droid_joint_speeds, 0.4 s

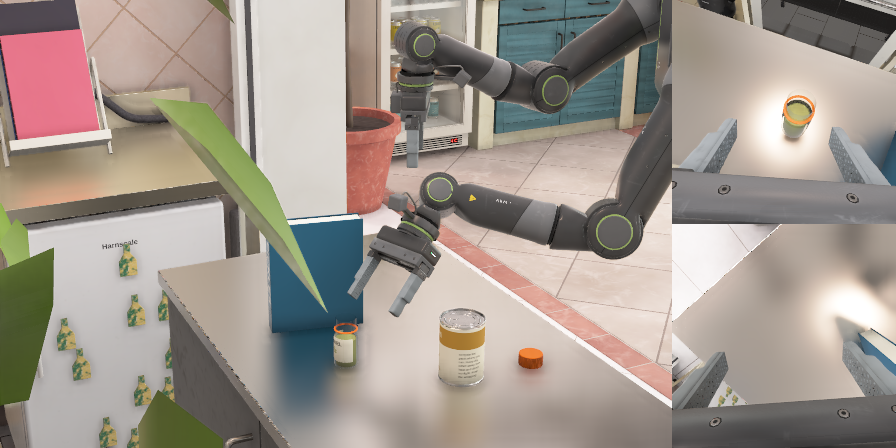R joints 62 -21 58 -4 -116 29, 596 68 1123, 0 0 -100, 0 100 0, 110. L joints 24 13 79 -23 -75 55, 632 407 970, 46 55 -70, 77 -64 0, 88. Torso joints 878. Camera 446 2073 1728, 14 -93 -35, -99 -15 -1

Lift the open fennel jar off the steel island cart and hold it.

[0.00, 0.00, 0.00, 0.00, 0.00, 0.00, 0.00, -0.07, 0.06, 0.04, 0.24, 0.22, -0.32, 0.20, 0.000]
